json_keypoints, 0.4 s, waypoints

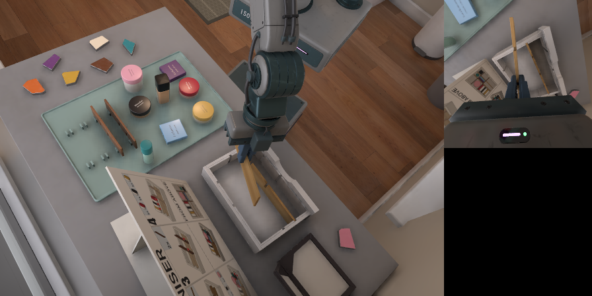R 594 220 132, 15 8 -99, -75 66 -6, 4. Camera 904 291 721, -44 -18 -88, -60 78 14
{"arm": {"points": [575.8, 209.9, 249.8, 602.9, 211.6, 132.3, 584.6, 227.6, 130.8]}}

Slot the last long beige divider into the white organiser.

{"arm": {"points": [600.3, 273.4, 233.3, 613.3, 271.6, 113.6, 594.5, 278.8, 113.1]}}
